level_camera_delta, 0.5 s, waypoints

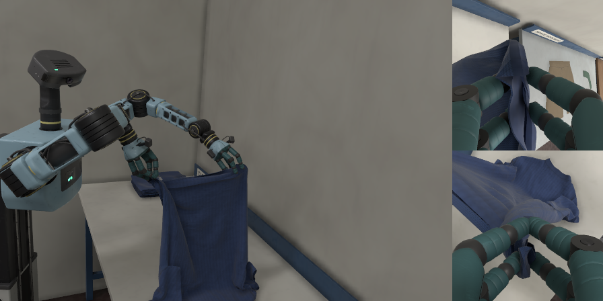R -213 467 1268, 52 85 7, -46 35 -82, 0, tips 19 -4 131, 19 5 132, -19 7 131, -19 -9 133. L 84 474 1421, 71 55 -43, 23 -77 -60, 0, tips 19 5 131, 19 -11 133, -19 -7 132, -19 5 131. Base. Camera 1750, 2 27 96, 100 -9 0

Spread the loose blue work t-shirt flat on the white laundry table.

R478548546490493506500t500526483i500461469m500462471r500541470 L478547546502500501500t500473482i500542469m500539470r500464472 B500500500
